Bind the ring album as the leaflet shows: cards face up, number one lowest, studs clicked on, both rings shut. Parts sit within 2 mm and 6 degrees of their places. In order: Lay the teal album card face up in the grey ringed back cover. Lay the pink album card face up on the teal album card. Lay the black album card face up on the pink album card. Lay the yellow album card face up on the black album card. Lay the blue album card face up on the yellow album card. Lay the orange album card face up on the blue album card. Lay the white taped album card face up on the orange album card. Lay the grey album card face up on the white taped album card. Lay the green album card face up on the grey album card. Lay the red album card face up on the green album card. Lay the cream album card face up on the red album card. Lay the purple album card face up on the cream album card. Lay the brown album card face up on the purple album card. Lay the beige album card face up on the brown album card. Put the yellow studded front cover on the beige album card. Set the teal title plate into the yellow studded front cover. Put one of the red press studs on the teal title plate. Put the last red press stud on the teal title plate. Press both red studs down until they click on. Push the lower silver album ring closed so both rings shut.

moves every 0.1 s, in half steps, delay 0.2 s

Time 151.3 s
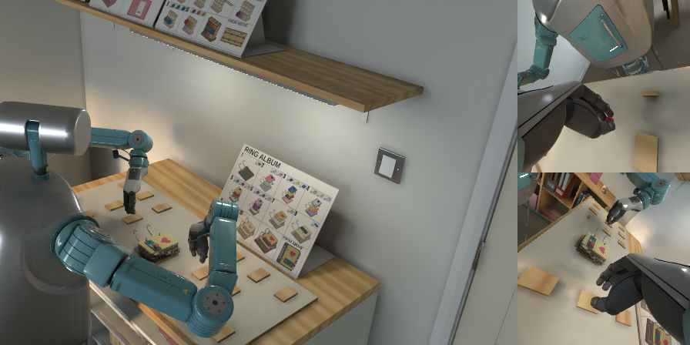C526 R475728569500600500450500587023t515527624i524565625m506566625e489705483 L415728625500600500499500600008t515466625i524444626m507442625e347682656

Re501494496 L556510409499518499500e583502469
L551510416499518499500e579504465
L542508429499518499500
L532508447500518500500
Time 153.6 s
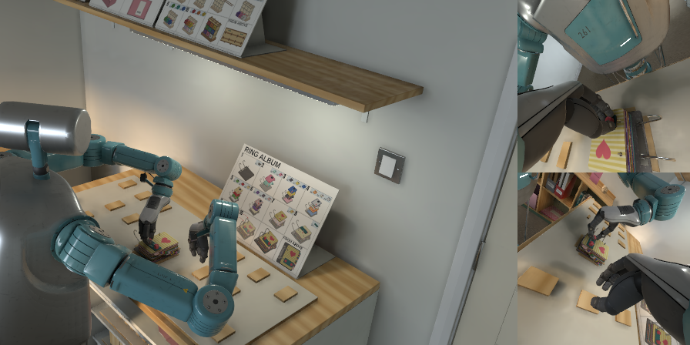C526 R475728569500600500450500587023t515527624i524565625m506566625e489704483 L434734595500600500526500597008t515466625i524444626m507442625e378686643

Rt546550468i502560481m499566491
Rt521557457i500550476m498566478
Rt497547463i500530479m498543478
Rt486529476i500514488
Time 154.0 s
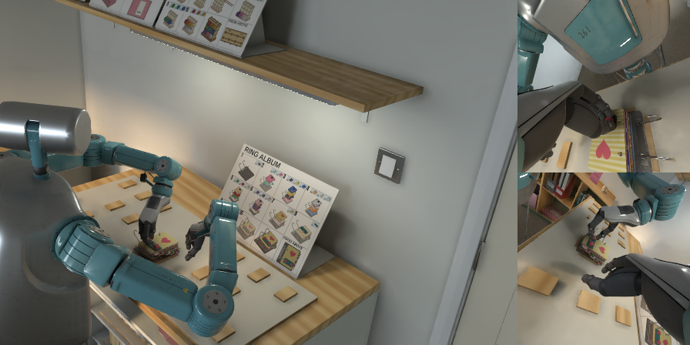C526 R475728569500600500450500587037t561556612i527611620m506605630e489704483 L434734595500600500526500597008t515466625i524444626m507442625e378686643

Rt492510492i499501499m499504497
Rt496495504i493478518m499479513
Rt495479513i490445529m499431515
Rt484465513i493421521m501404482
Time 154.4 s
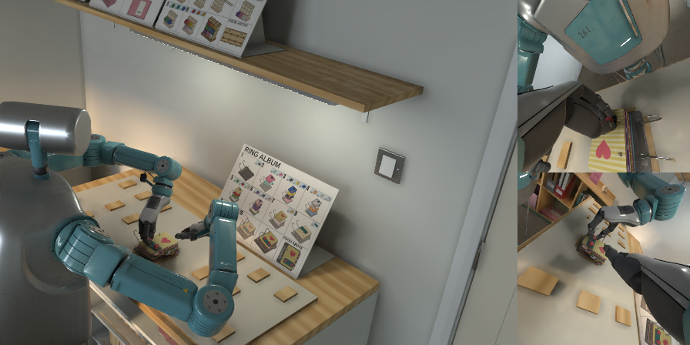C526 R475728569500600500450500587027t559603574i526641600m505648608e489704483 L434734595500600500526500597008t515466625i524444626m507442625e378686643

Rt472456504i497430507m502424454
Rt470461494i500460497m502465456
Rt479474494i500488497m501493480
Rt491489496i500496499m501498493
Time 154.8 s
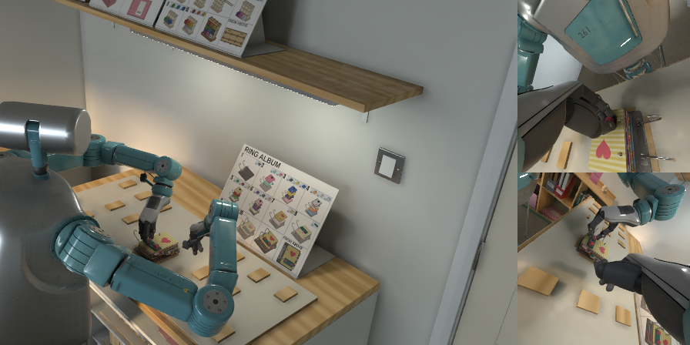C526 R475728569500600500450500587000t543571588i517563628m505551599e489704483 L434734595500600500526500597008t515466625i524444626m507442625e378686643

Rt494497497m500499495
Rt497499498 Lt501497499i500502499m500502499
Rt499499498 Lt499500500i500501500m500501500
Rt499499498 Lt500501500i500499500m500499500
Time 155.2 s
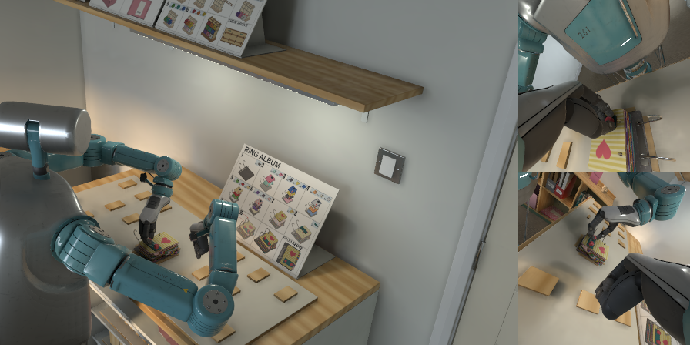C526 R475728569500600500450500587000t523545583i517549625m506543576e489704483 L434734595500600500526500597008t515466625i524444626m507442625e378686643

Lt500501500i500498500m500498500
Lt500502500i500497500m500497500
Lt500503500i500497500m500496500
Lt500506500i499491500m500493500
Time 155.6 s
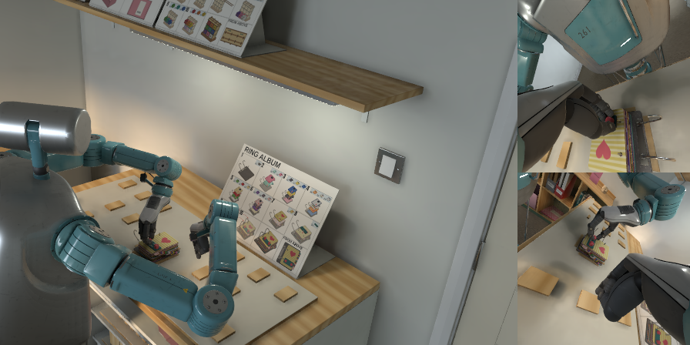C526 R475728569500600500450500587000t521544580i517548625m506543574e489704483 L434734595500600500526500597010t515468625i524443626m507441625e378686643

Lt500504500m500495500
Lt500502500
hold
hold
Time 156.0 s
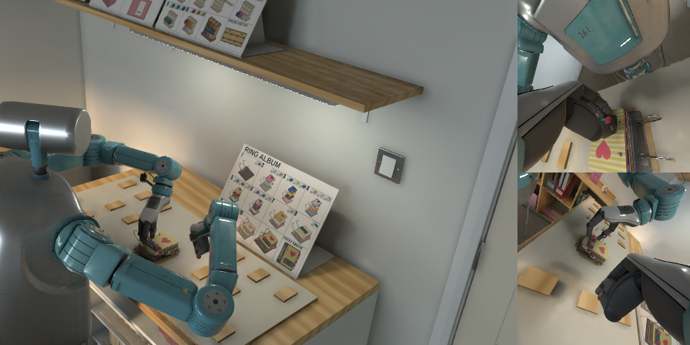C526 R475728569500600500450500587000t521544580i517548625m506543574e489704483 L434734595500600500526500597022t515473625i524436626m507435625e378686643

Li500501500
R489498506501500501500 L500492500
R470494516507500504500 L500480500
R448492527509500506500 L493474510500492500500
R433492538511500506500 L481478529500476500500e456482530
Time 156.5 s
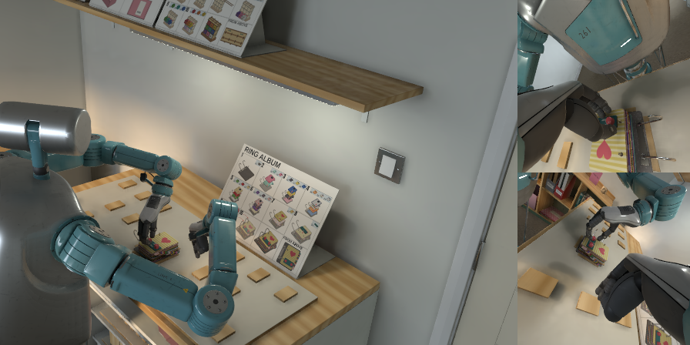C526 R473728570499600501450499587000t521544580i517548625m506543574e489704483 L434733595500600500526500597023t515473625i523434626m507434625e378685643

R423494542511500506500 L469482551500464500500
R421496543510500507500 L460484567500460500500
R421500543510500507500 L456486574500460500500
R421504543511500506500 L453492577500460500500
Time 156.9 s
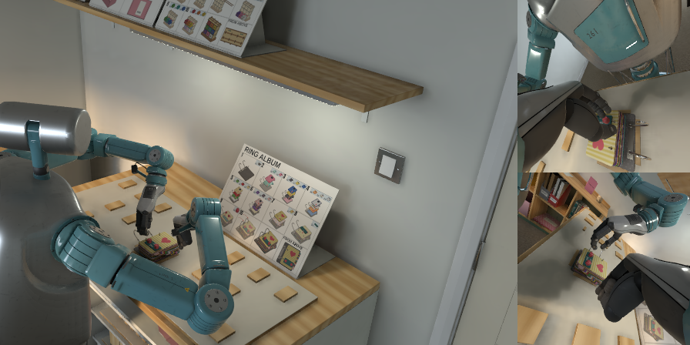C526 R459727578495600508451491586000t521544580i517548625m506543574e488708489 L429728602500600500508500600023t515473625i523435626m507434625e371682648

R428506536511500506500 L453498577500460500500e403494528
R444506529510500507500 L453500577500460500500e404492521
R465506519507500504500 L453502577500460500500e408494514
R483504509 L454504578500460500500e412500507
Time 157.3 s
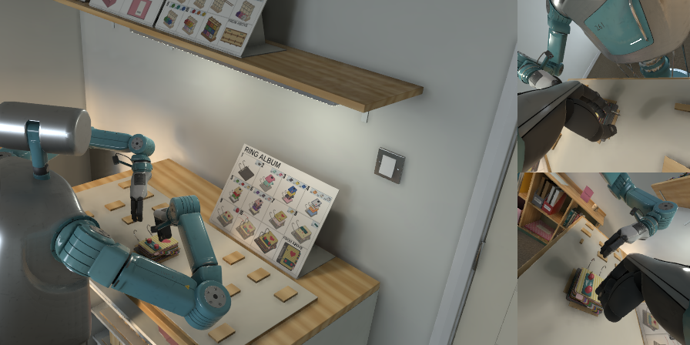C526 R443727586491598516451482585000t521544580i517548625m506543574e486714498 L419727618500600500479500598023t515473625i523435626m507434625e351682656

L460506570500460500500e421502501
L467508554500462500500e432500498
L478506534500470500500
L490504516
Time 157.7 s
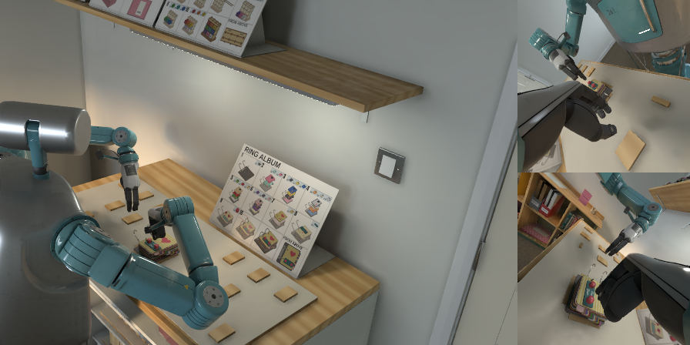C526 R440728588490598518451480585000t521544580i517548625m506543574e484716501 L410728633500600500451500587023t515473625i523435626m507434625e332681657

L499500504500496500500
hold
hold
R504512499501500501500 L500500500500484500500t500501500i500498500m500498500
R508524497 L500498500500470500500t500505500i500494500m500494500
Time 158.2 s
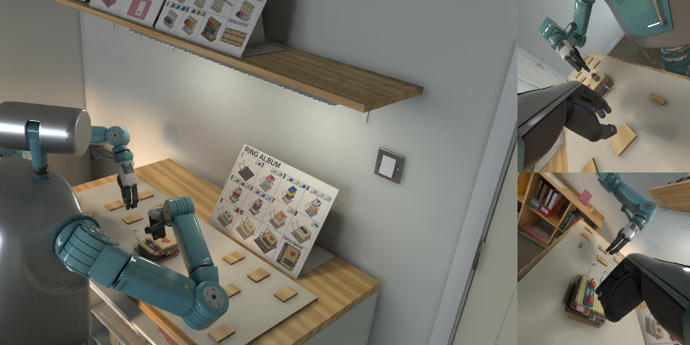C526 R440728588490598518451480585000t521544580i517548625m506543574e484716501 L408728636501600500442500582023t515473625i523435626m507434625e326681657

R506524497 L500498500500462500500
R501520499 L500498500500462500500
R501516499 L500498500500462500500
R501514499 L500496500500462500500
